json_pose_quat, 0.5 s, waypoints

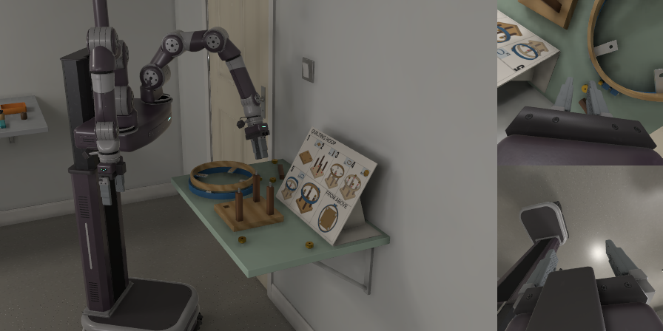R 117 -398 151, 0 0 -100, 0 -100 0, 94. L 508 124 122, 26 -35 -90, -74 53 -42, 28. Base. Camera 941 -2072 972, -20 91 -37, 98 21 -1
{"right": {"position": [0.117, -0.398, 0.151], "rotation": [0.002, -1.000, -0.001, -0.002], "gripper": 0.094}, "left": {"position": [0.508, 0.124, 0.122], "rotation": [0.040, -0.430, 0.875, -0.219], "gripper": 0.028}, "base": [0.000, 0.000, 0.000]}

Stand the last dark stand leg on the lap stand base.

{"right": {"rotation": [0.001, -1.000, -0.001, -0.002]}, "left": {"position": [0.533, 0.215, 0.093], "rotation": [-0.067, -0.633, 0.714, -0.291]}}
